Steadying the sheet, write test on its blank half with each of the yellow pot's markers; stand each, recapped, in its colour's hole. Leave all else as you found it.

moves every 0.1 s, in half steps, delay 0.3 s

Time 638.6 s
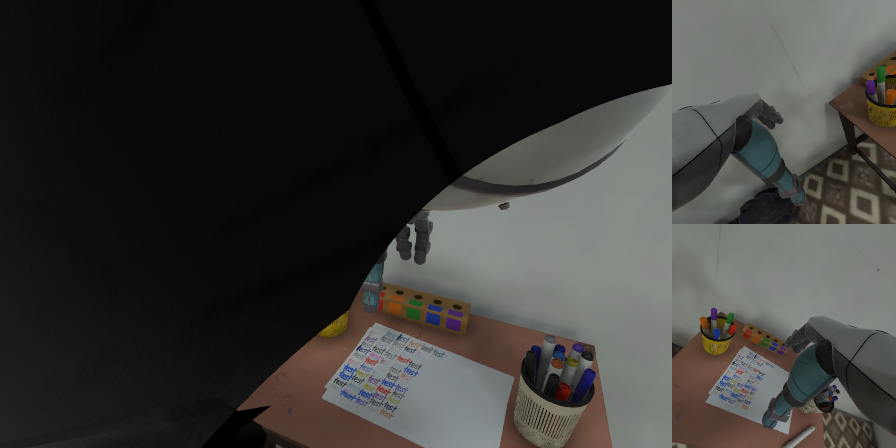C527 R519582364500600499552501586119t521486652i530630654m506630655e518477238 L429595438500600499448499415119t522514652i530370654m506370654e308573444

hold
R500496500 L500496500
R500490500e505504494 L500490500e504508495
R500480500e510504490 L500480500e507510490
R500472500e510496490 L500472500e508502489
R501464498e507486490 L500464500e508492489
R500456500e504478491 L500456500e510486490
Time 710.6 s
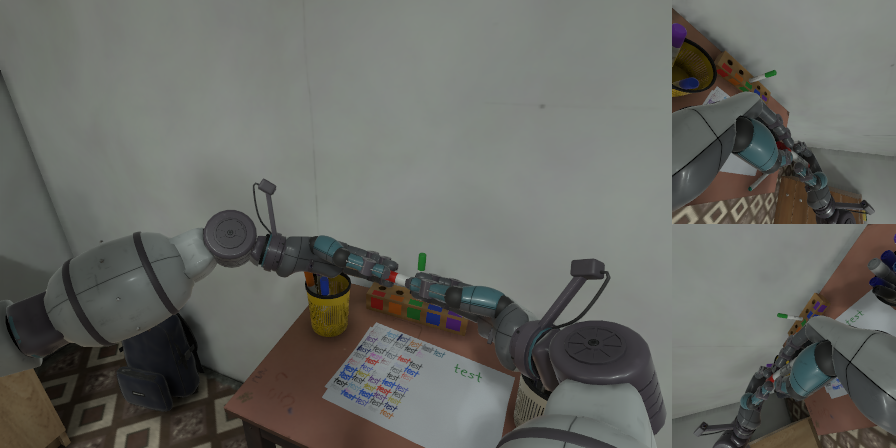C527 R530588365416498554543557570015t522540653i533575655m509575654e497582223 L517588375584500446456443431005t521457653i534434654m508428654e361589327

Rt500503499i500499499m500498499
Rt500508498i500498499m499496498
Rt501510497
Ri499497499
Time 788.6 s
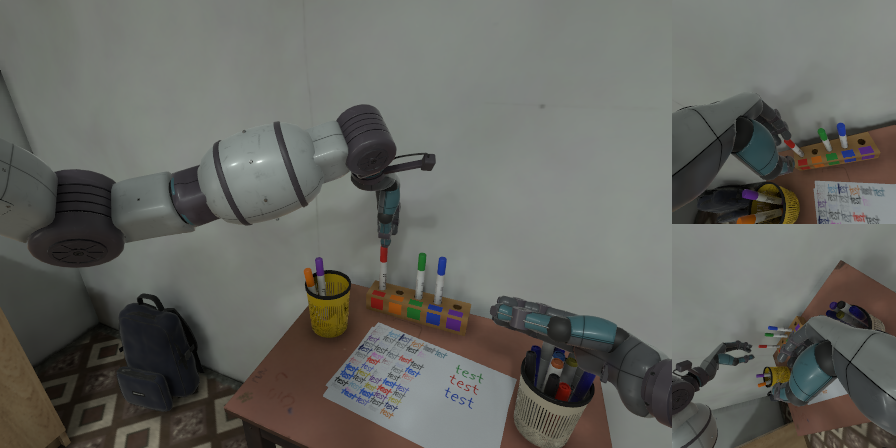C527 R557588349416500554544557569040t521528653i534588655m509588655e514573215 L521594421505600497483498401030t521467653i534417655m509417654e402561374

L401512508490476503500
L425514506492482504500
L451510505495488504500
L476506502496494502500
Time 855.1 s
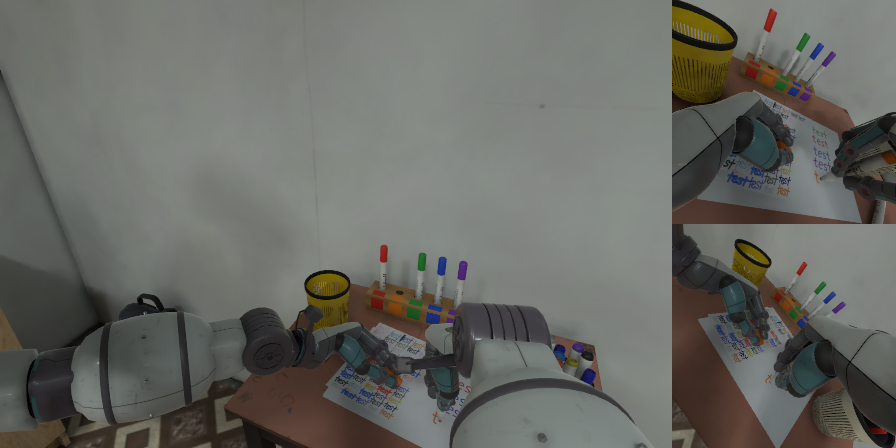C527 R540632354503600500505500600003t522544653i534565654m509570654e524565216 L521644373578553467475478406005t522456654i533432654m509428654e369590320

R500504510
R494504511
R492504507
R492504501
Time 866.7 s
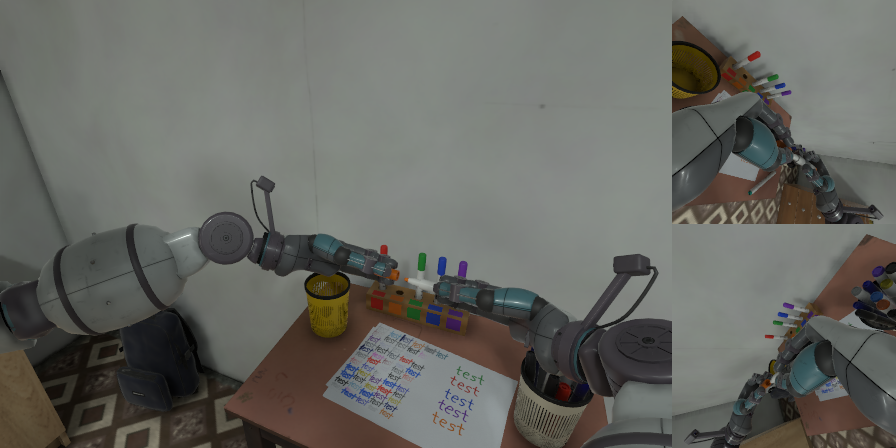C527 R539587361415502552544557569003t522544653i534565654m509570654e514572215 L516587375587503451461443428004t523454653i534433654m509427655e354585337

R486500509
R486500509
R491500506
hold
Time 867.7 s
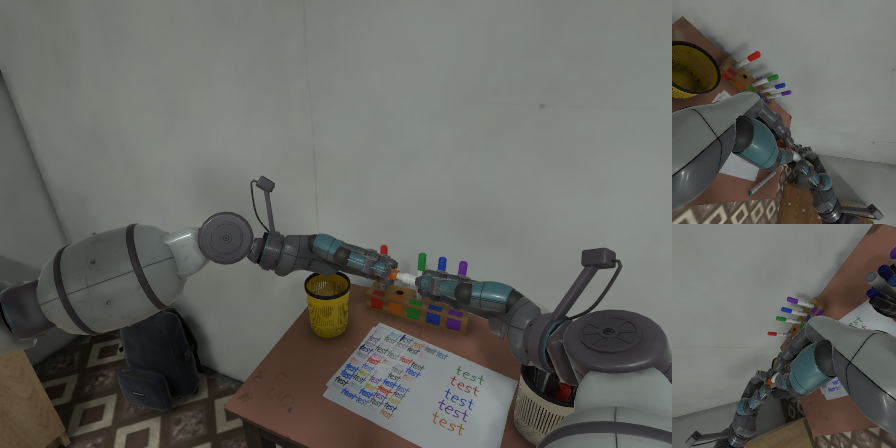C527 R534587365415501553544558569003t522544653i534565654m509570654e512574216 L516587375587503451461443428004t523454653i534433654m509427655e354585337

R488500506
R490500507
R488500506 Lt500485495i498506499m499509497
R487500507 Lt501483494i498506498m499509496
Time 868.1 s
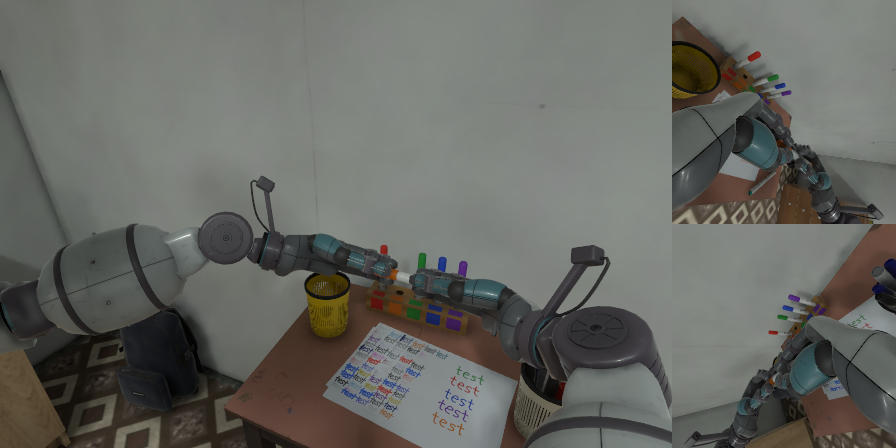C527 R531587366415501553544558569003t522544653i533566654m509570654e511574217 L516587375587503451461443428004t523454653i534433654m509427655e354585337

R484500508 Lt501481493i498507497m499510496
hold
R488500506
hold
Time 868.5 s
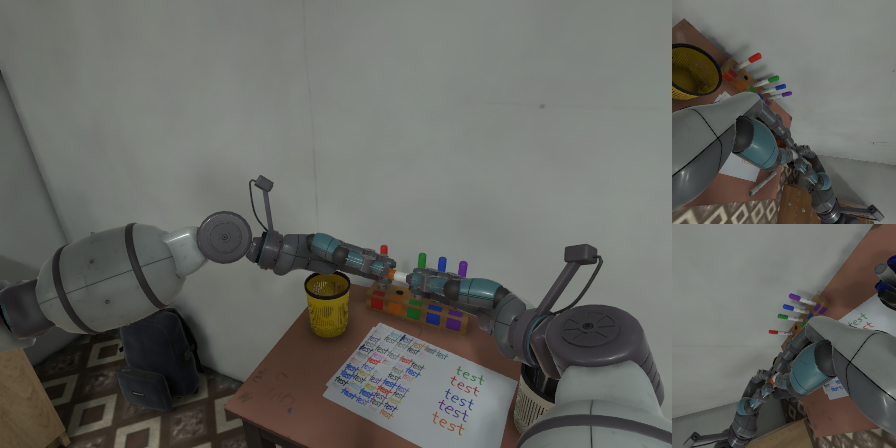C527 R530587367415501553544558569003t522545653i533566654m508570654e511575217 L516587376587503451461443428003t523454653i534433654m509427655e354585337

hold
R498500499t498516495m500489495
R506500495 Lt500484494i498506498
R512500491t498514495i499495498m500490495
R514498491
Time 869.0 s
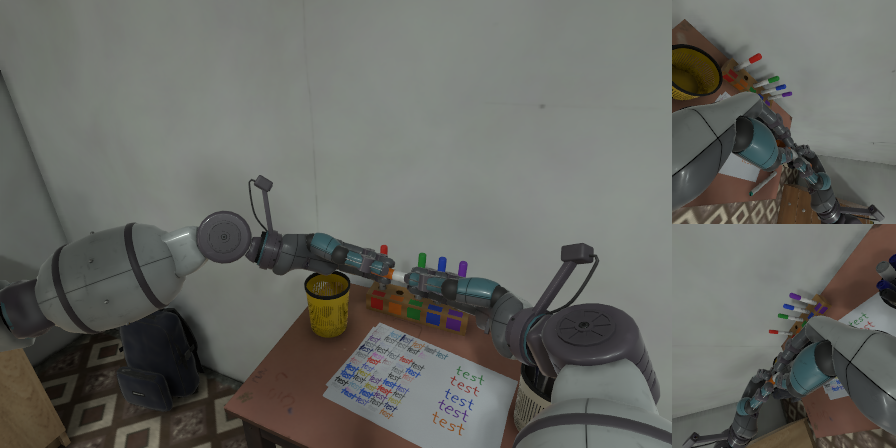C527 R530587367415501553544558569003t522545653i533566654m508570654e511575217 L516587376587504451461443427003t523453653i534433654m508427655e353585337

R512498494m499490495 Lt500489497i499504499m500507498
R508498496 Lt500488496i499505498m500508497
Rt498514496 Lt500487495i499506498
R505500496 Lt500485495m500509496
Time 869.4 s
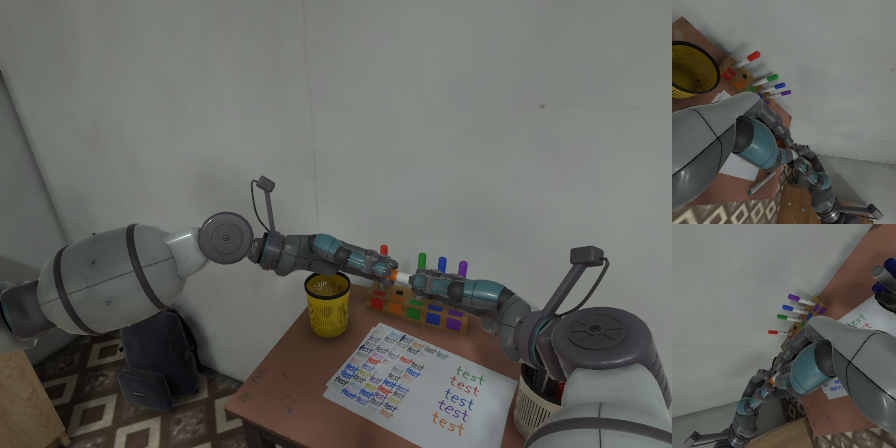C527 R532587366415501553544558569004t522544653i534566654m509570654e511574217 L517587375587503451461443428004t522453653i533433654m508427655e354585337

Rt499510497i499497499m500492497
R502500501t500504499i500499500m500497499
R496500505t500500499i500501500m500501500
Rt500499500
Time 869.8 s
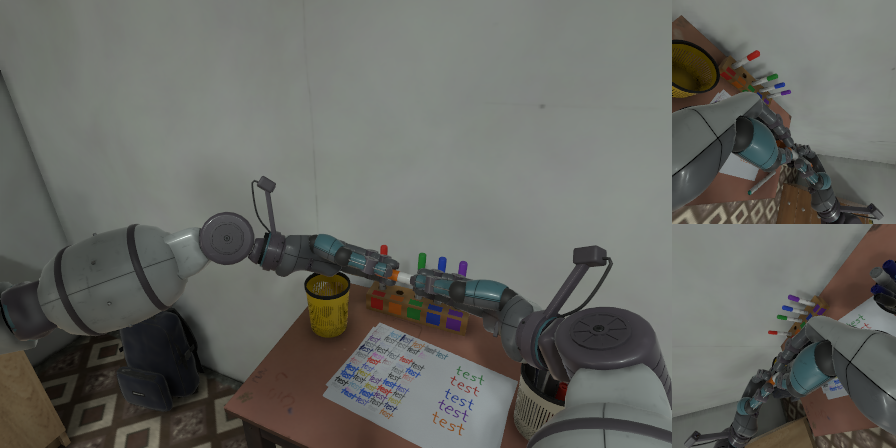C527 R532587365415501553544558569004t522544653i534566654m509570654e512574217 L517587375587503451461443428004t522454653i534433654m509426656e355585337

Ri500501500m500501500 Lt500490497i499503499m500507497
Rt500499500i500501500m500501500
R502500497t500497500i500503500m500503500
R516500489t500493499i500509499m500507499 L496500502e493496510
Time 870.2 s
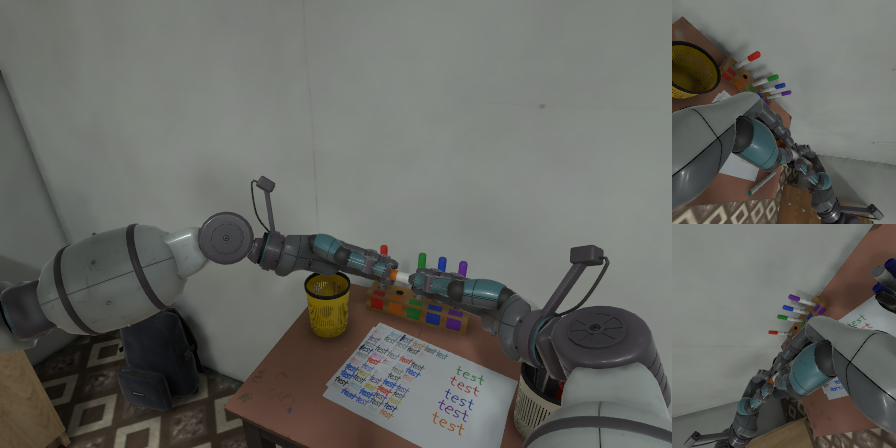C527 R531587366415501553544558569006t522543653i534567654m509572655e511574217 L516587375587503451461443428004t522454653i534433654m509426655e354585337

R534500478t499490500i499516500m500511500 L491500506
R558500464t499489500i500516500m500511500 L482500511
R572500452t500490500i500513500m500510500 L476500515
R578502447t500495500i500506500 L474498521502500501500
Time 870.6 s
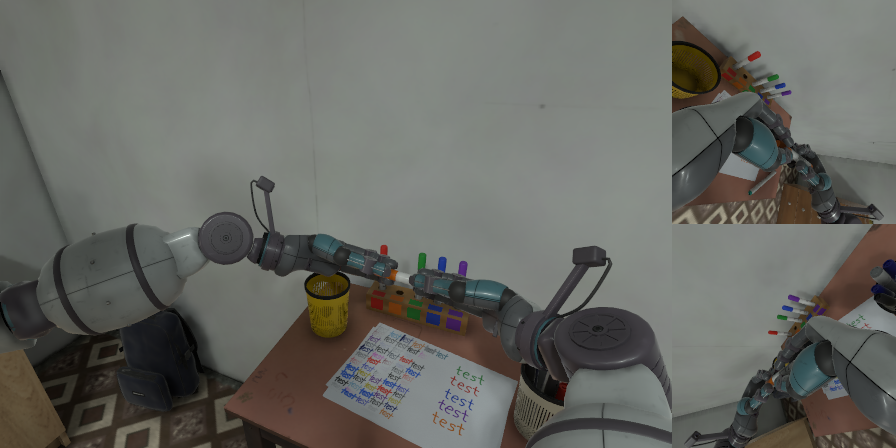C527 R533587365415501553544558569013t522539653i534570654m509575654e512574216 L516587375587503451461443428004t522454653i534433654m509426655e354585337

R574506449502500501500m500503500 L476498525505500504500
R562508459502502501500 L483496529511502508500
R543508470 L490492533519502515500
R523502483 L495486536525502517500i499504499
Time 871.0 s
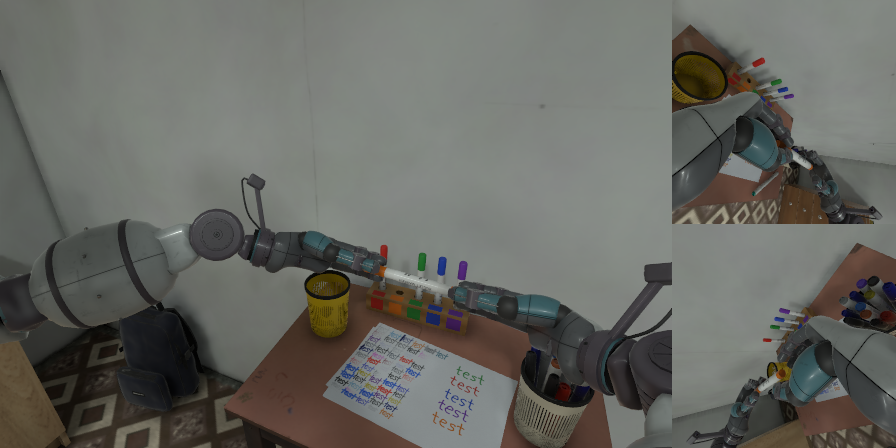C527 R547587356415501553544558569040t521528653i534588654m509588654e516571213 L512587378587504451461443427004t522454653i534433654m509426655e349584340

L498488536527504521500
L501488538529504522500
L501488538530502520500t500489496
L503490535530502520500
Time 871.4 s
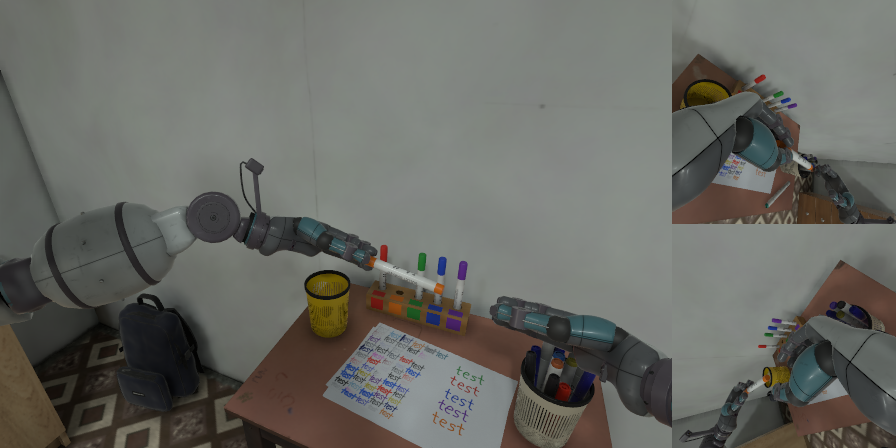C527 R557588349416500554544557569041t521527653i534588654m509588654e518569212 L509586385585518451465449421004t522454653i534433654m509426655e348581346

L507492530529502522500t500490497
L509492527529502522500t500488496i499504498
L509494524530502523500t500489497
L509494524530502523500i499503499e526482535
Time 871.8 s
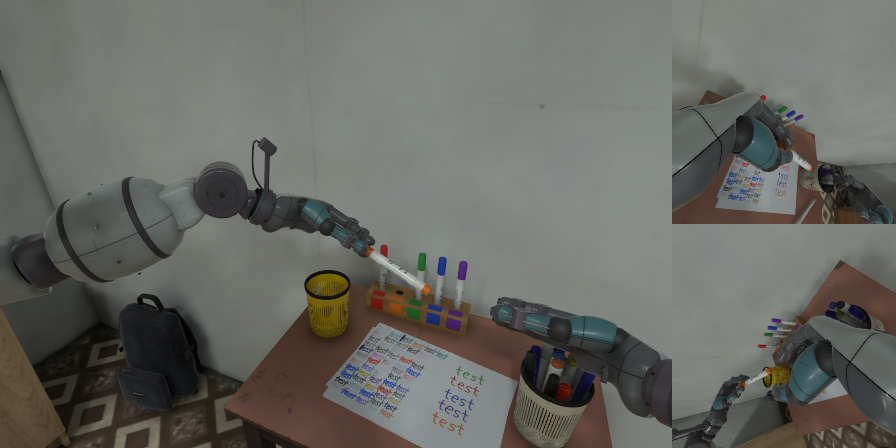C527 R557588349416500554544557569041t521527653i534588654m509589654e518569212 L509585393580541455470462412004t522454653i534433655m509426655e352578354

L511496521530502520500i499504499e526482535
L513498520530502520500i499503499e528486529
L514504518529502522500t500488496i499504498
L515502517529502522500t500489496
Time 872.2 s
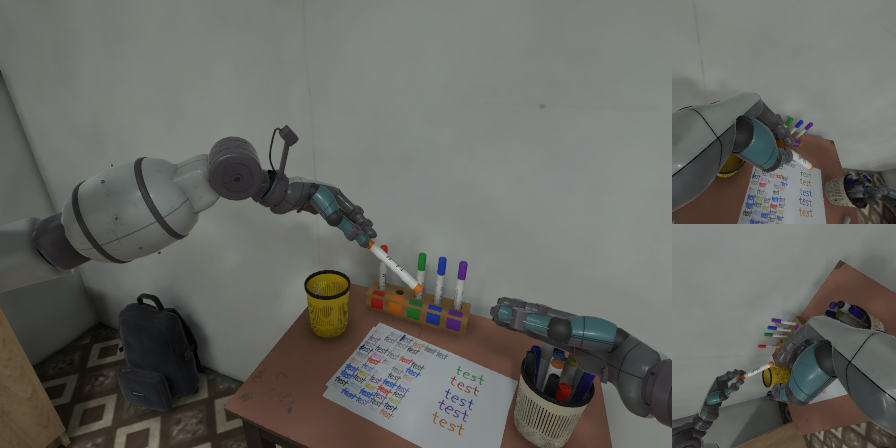C527 R557588349416500554544557569041t521527653i534588654m509589654e518569212 L510585399570562465474477406004t522454653i534433654m509426655e357575361

L516504515529502522500t500490497
L517508513529502522500
L517512513530504520500t500489497
L517514511530504520500t500490497i499503499
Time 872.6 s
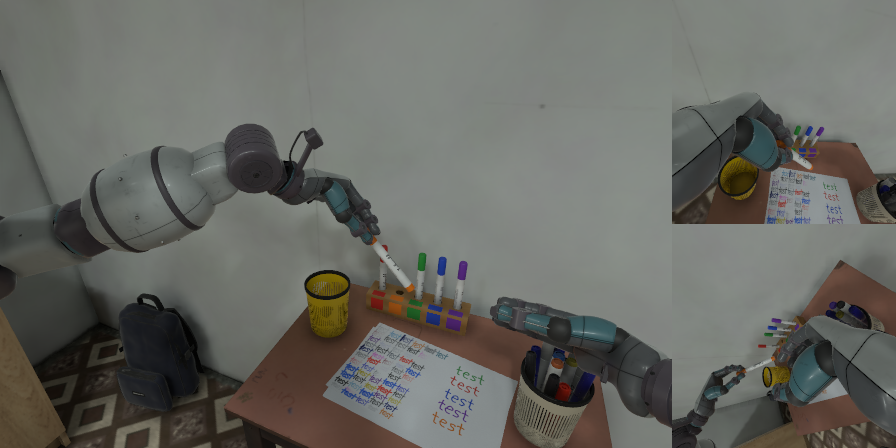C527 R557588349416500554544557569041t521527653i534588654m509589654e518569212 L512586404559578479474494404004t522454653i534433654m509426655e364572367

L517520511529502522500
L520520507529502522500t500489496e537490511
L520524507530502520500e537490511
L524526511530502520500t500490497
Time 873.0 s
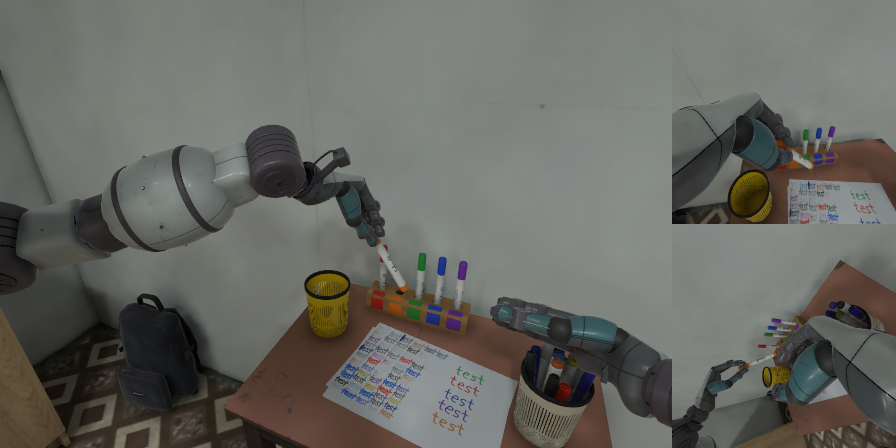C527 R557588349416500554544557569041t521527653i534588654m509589654e518569212 L515589408545589496472510405004t522454653i534433654m509426655e371570369

L532534511529502522500t500489497i499504499
L542534514530502520500
L545538517527502518500
L536530512519502515500t501488496m499508496
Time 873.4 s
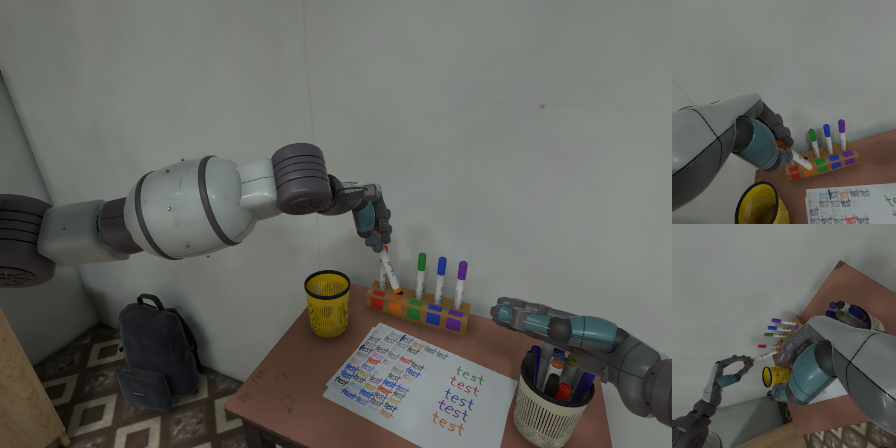C527 R557588349416500554544557569041t521527653i534588654m509589654e518569212 L519594410531594515467525409004t522454653i534433654m509426655e379569371

L524520508513502510500t501486495i499505498m499509496
L511510506
L502504501t500490497i499504498m500507497
R500500500 L498500499501500498500
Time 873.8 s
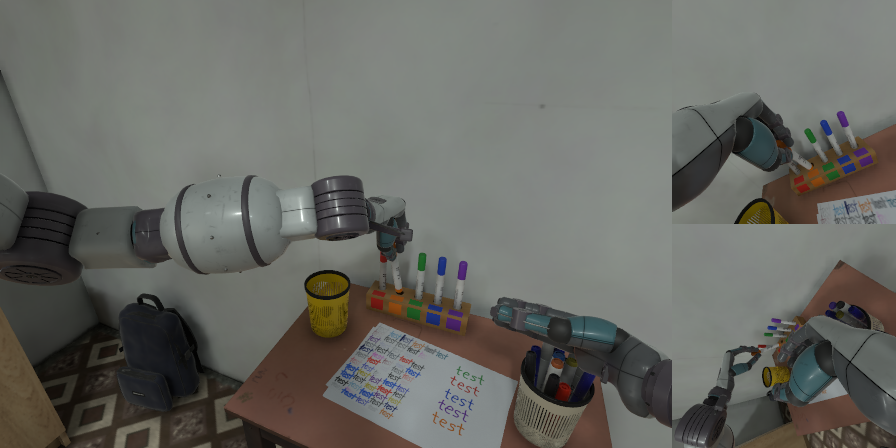C527 R557588349416500554544557569041t521527653i534588654m509589654e518569212 L527601414518593532461536415004t522454653i534433654m509426655e391567370

Li499503499
hold
hold
hold
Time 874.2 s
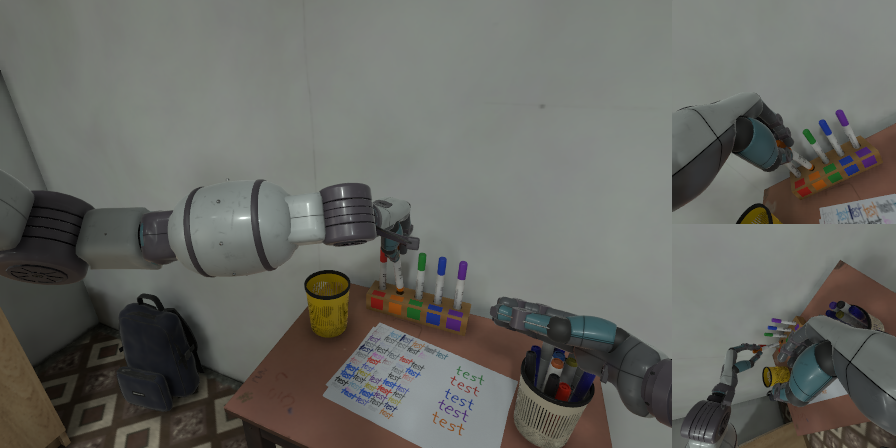C527 R557588349416500554544557569041t521527653i534588654m509589654e518569212 L528602415517592535461539417004t523454653i534433654m509427655e393567370

L508504509501498506500e518490506
L515510517501496508500
L513514515501496506500i499504498
L504520505i499504499
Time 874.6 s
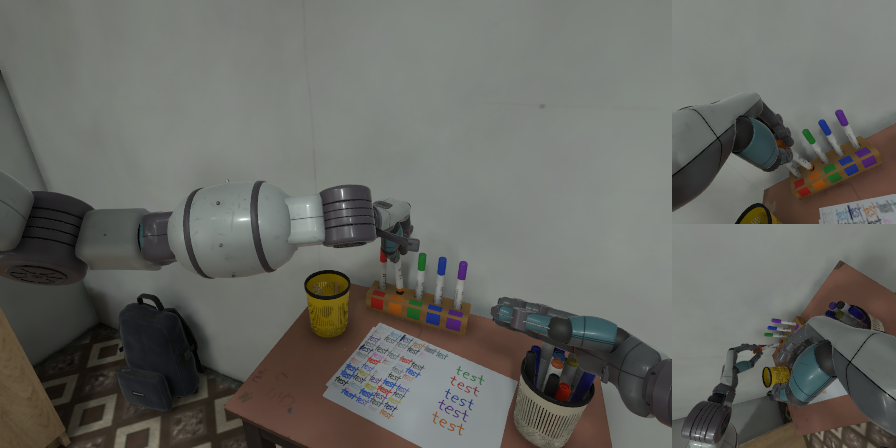C527 R557588349416500554544557569041t521527653i534588654m509589654e518569212 L528603415517592535461539417004t523454653i534433654m509427655e392567370

L498512499
L498504496500500500500
L498502499496500502500
L504502505492500504500
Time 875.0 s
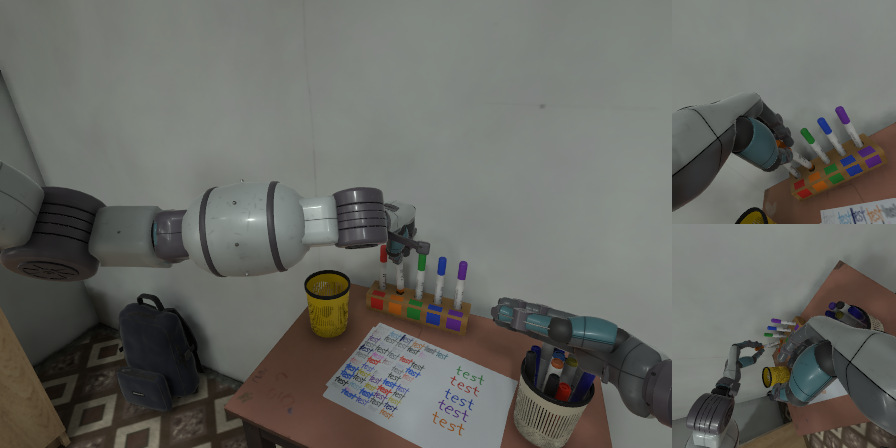C527 R557589349416500554544557569041t521527653i534588654m509589654e518569212 L530606418512593536461537416004t522454653i534433654m509427655e397566370

L510500520484500508500
L514502531480500510500
L510500523487500507500
L502500507495500504500t500488496i498504498
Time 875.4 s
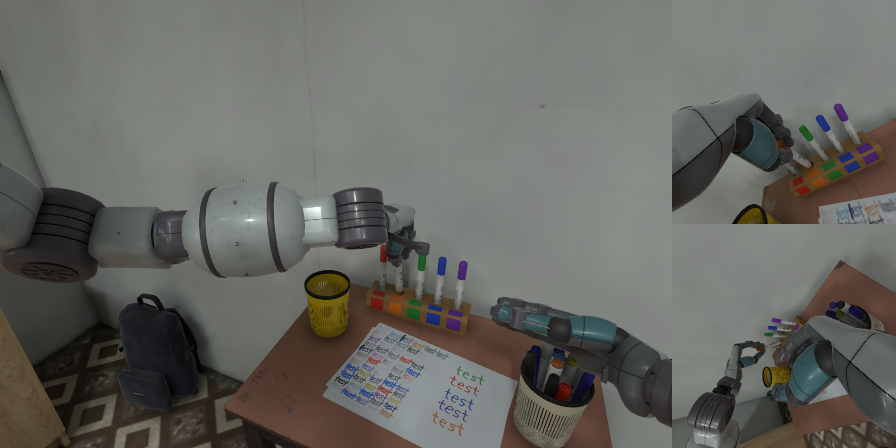C527 R557588349416500554544557569041t521527653i534588654m509589654e518569212 L530607418511594533461535415004t522454653i534433654m509427655e398566370

Lt500489496
Lt500490497
Li499504499
Lm500506498
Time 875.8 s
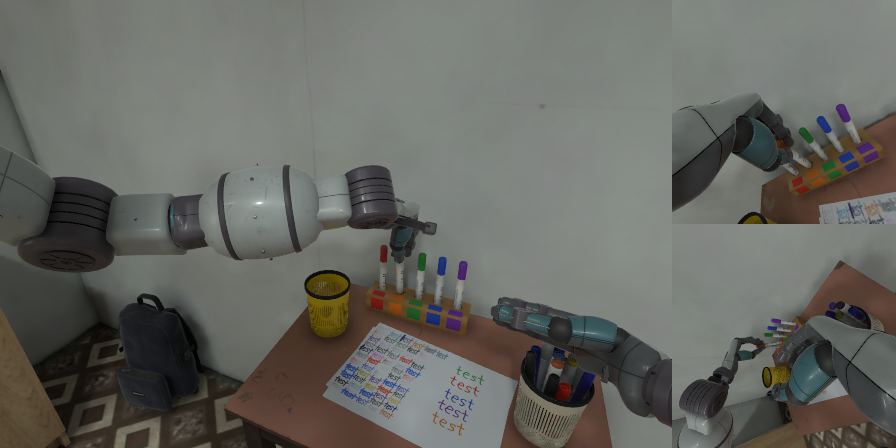C527 R557589349416500554544557569041t521527653i534588654m509589654e518569212 L532607421506597524459524412004t522454653i534433654m509427655e402563372

hold
L504504511493500502500
L512508524484500508500e526476515
L516512532480500510500t500489496m500507497
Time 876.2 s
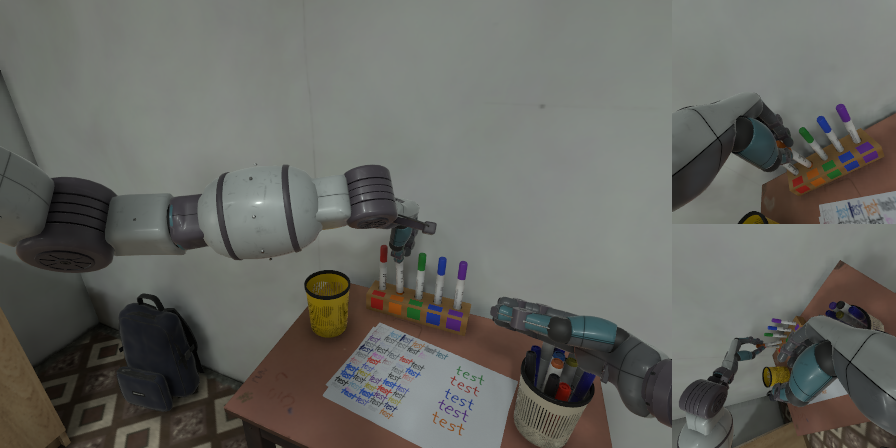C527 R557588349416500554544557569041t521527653i534588654m509589654e518569212 L532607421506597524459524412004t522454653i533433654m509427655e402563372

L513520525481502508500t500487496i499505498m500508497
L508528516488502506500t501486496
L504526511493500502500t501486495m499509496
L504516505i499505498
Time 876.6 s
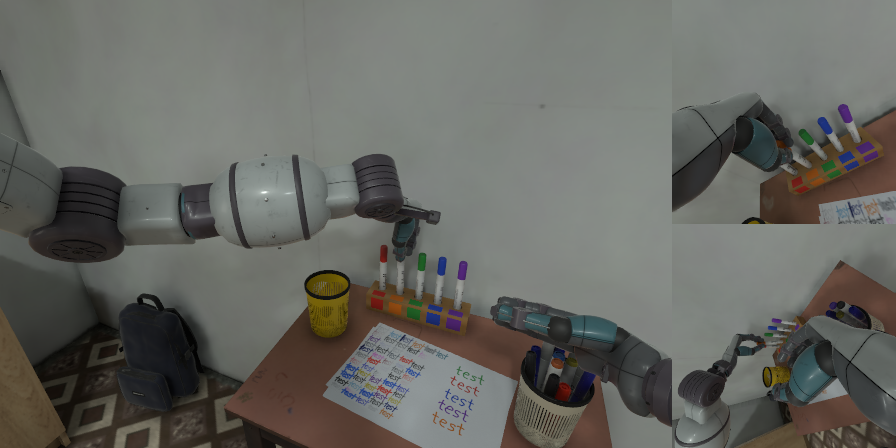C527 R557588349416500554544557569041t521527653i534588654m509589654e518569212 L533608425502599515458514410004t522454653i533433655m509426655e407559374

Lt500488496m499508496
L499502502500500500500t500491497i499504498m500507497
L499500502
Li499503499
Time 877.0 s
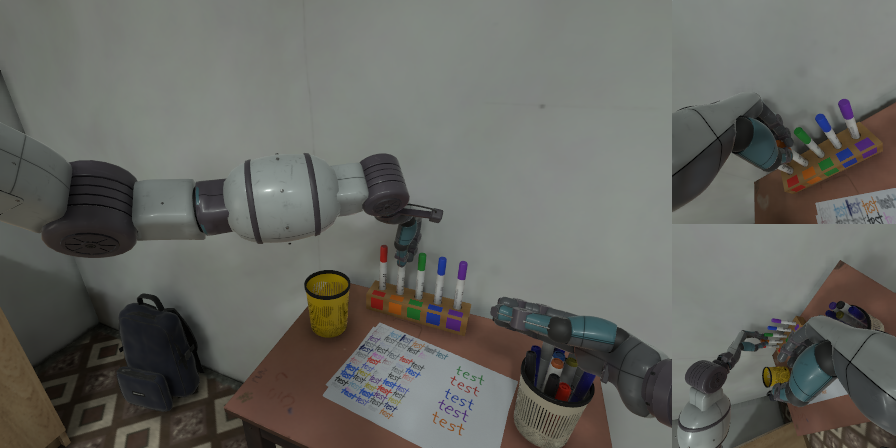C527 R557588349416500554544557569041t521527653i534588654m509589654e518569212 L535614427499600508457507410003t523454653i534433654m509426655e410558374

Lt500490497
hold
Lt500494498i499502499m500504498
Lt500499500i500501500m500501500
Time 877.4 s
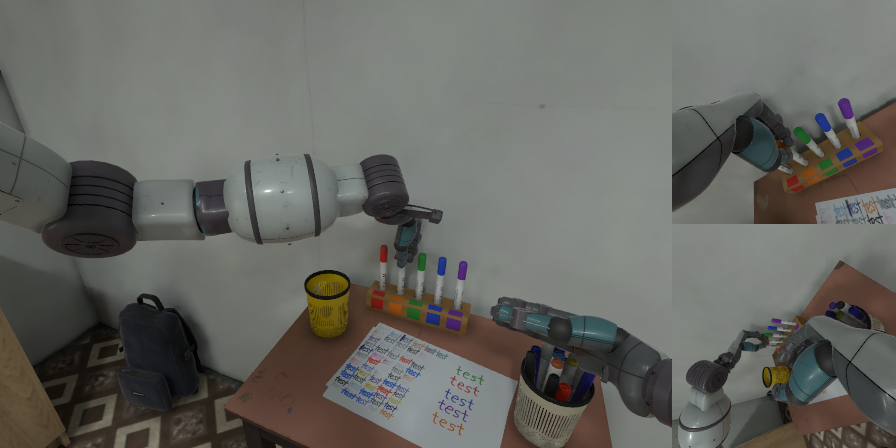C527 R557588349416500554544557569041t521527653i534588654m509589654e518569212 L534614427499600508457507410004t522454653i534433654m509427655e410558374

Lt500501500i500499500m500499500
hold
Lt500501500i500499500m500499500
Li500498500
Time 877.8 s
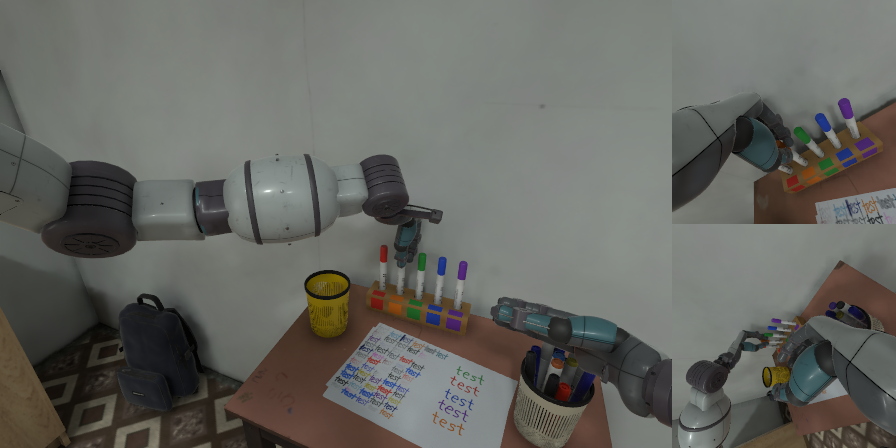C527 R557588349416500554544557569041t521527653i534588654m509589654e518569212 L534614427499600508457507410005t522455653i534433654m509426655e410558374

Lt500504500i500495500m500496500
Lt500508500i501488500m500492499
Lt500510500i500485500m500489499
Lt499510500i500488500
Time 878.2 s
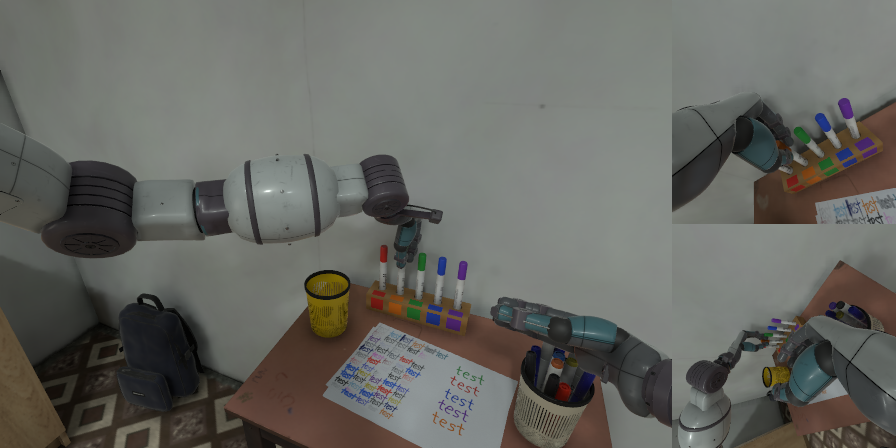C527 R557588349416500554544557569041t521527653i534588654m509589654e518569212 L534614427499600508457507410008t522456653i534431654m509424656e410558374

Lm500497500
hold
hold
Lm500501500
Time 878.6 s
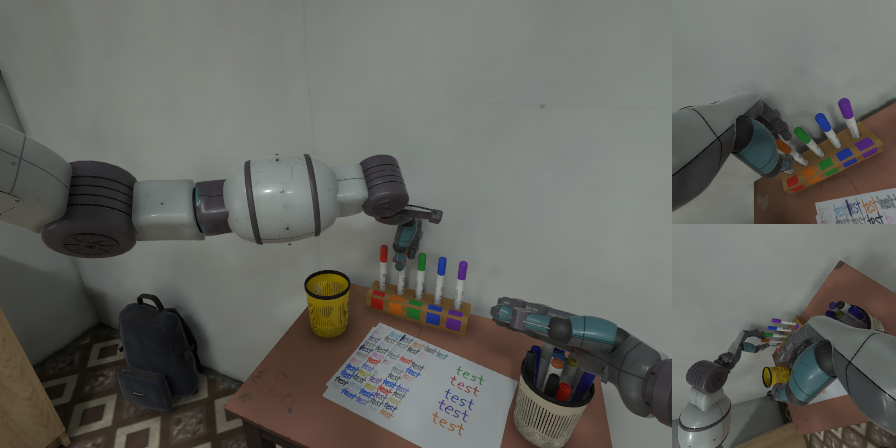C527 R557588349416500554544557569041t521527653i534588654m509589654e518569212 L534614427499600508457507410030t522466653i534417654m509414655e410558374

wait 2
L500500503
hold
L499496502
L499492502
L499480502
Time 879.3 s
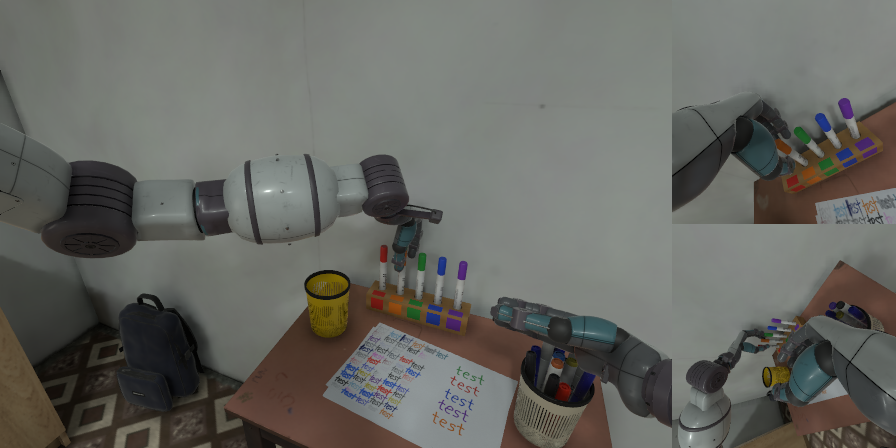C527 R557588349416500554544557569041t521527653i534588654m509589654e518569212 L534614428499600508457507410034t521469653i534415654m509415655e410558374

L498462499
L493448492
L479440481e475496516
L461444465e459506514
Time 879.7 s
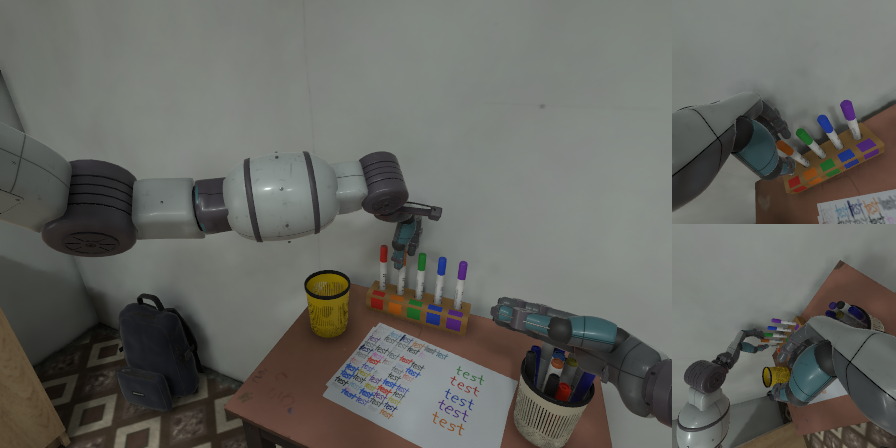C527 R557588349416500554544557569041t521527653i534588654m509589654e518569212 L534612428499600508457507410034t521469653i534415654m509415655e410557374

L443450449e444516508
L430460437e436524501
L425464433e434524500
L425466433e438520498
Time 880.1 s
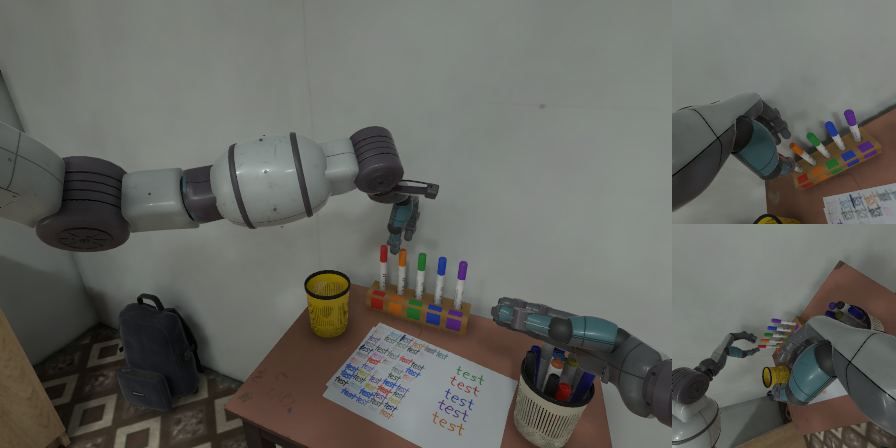C527 R557588349416500554544557569041t521527653i534588654m509589654e518569212 L530600424500600509457508410034t521469653i534415654m509415655e405557377

L430466434e445516496
L438470443e455512496
L454482458e470508497
L473490477
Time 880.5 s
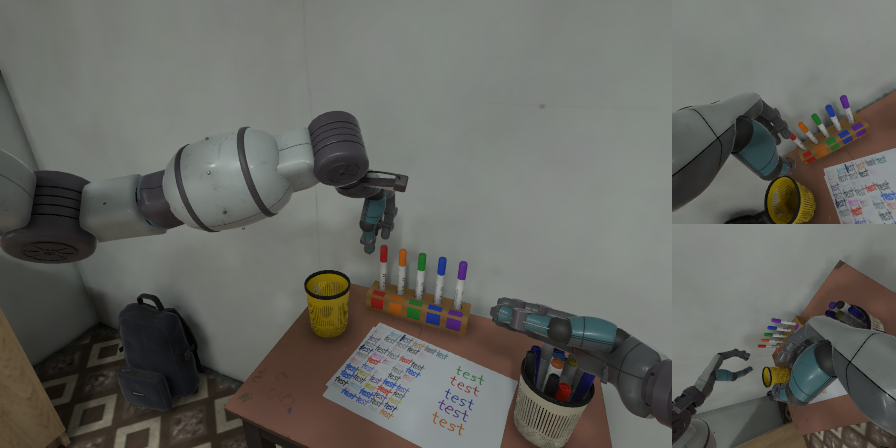C527 R557588349416500554544557569041t521527653i534588654m509589654e518569212 L515592410500600509457508410034t521469653i534415654m509415655e390562377

L490494490
hold
hold
hold
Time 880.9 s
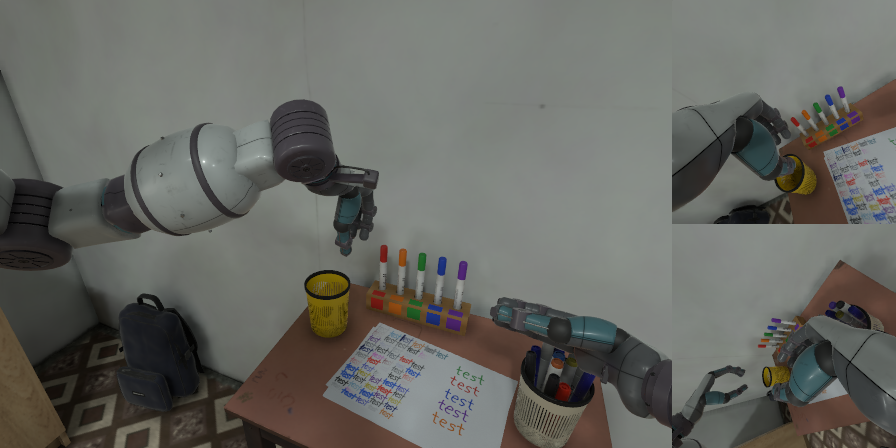C527 R557588349416500554544557569041t521527653i534588654m509589654e518569212 L505587401500600509457508410034t521469653i534415654m509415655e382564376

hold
hold
hold
hold
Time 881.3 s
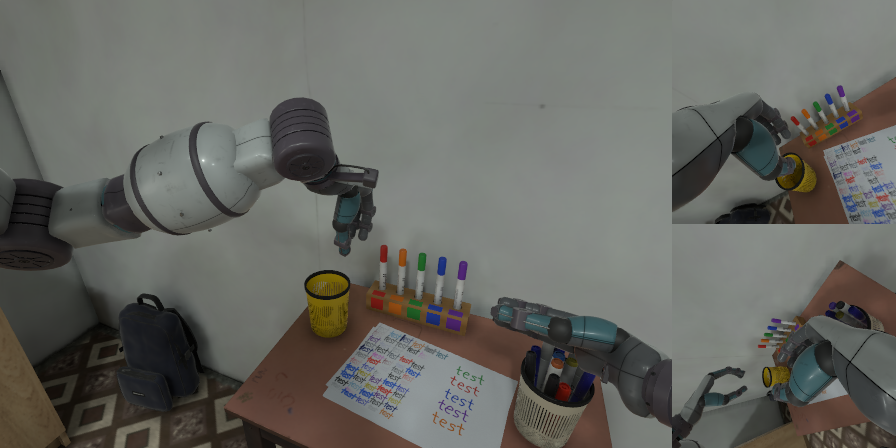C527 R557588349416500554544557569041t521527653i534588654m509589654e518569212 L505587400499600508457507410034t521469653i534415654m509415655e382564376

hold
hold
hold
hold
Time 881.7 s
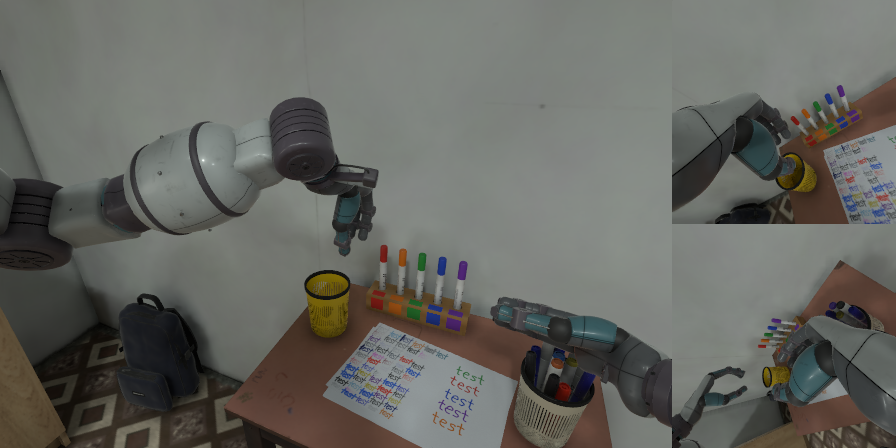C527 R557588349416500554544557569041t521527653i534588654m509589654e518569212 L505587400499600508457507410034t521469653i534415654m509415655e382564376

hold
hold
hold
hold
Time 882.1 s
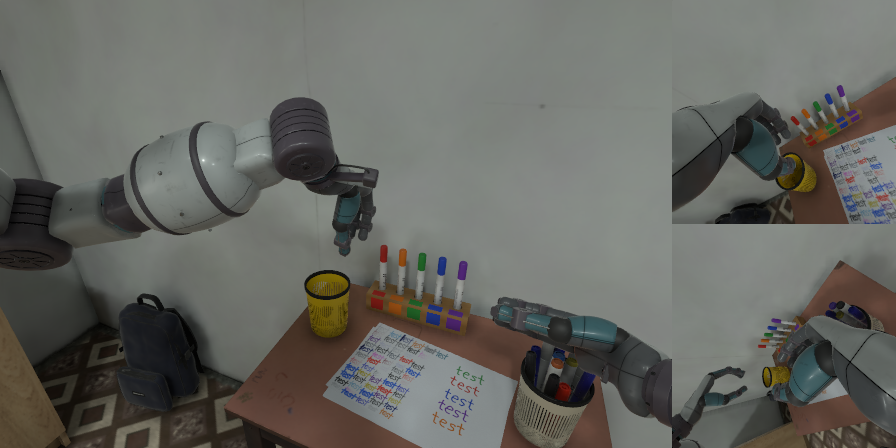C527 R557588349416500554544557569041t521527653i534588654m509589654e518569212 L505587400499600508457507410034t521469653i534415654m509415655e382564376

done
